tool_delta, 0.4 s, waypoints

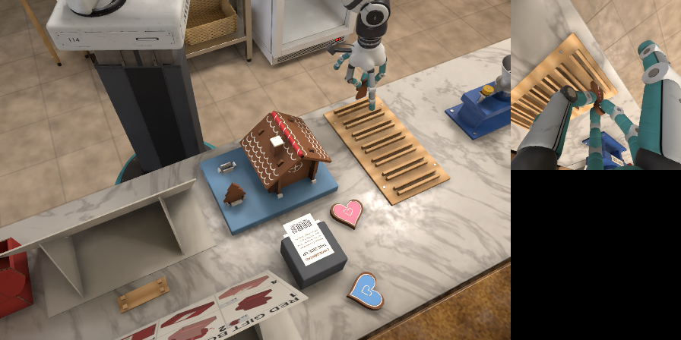R 304 805 843, 11 99 3, 90 -11 42, 14, tips 0 -13 144, 93 -30 142, 10 11 145, -11 13 145, -94 -31 143. Base. Camera 927, -1 83 55, 100 2 0

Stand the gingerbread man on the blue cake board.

R505406452500500500497t500500500i500500501m497499499r502500500l500500500 B500500500
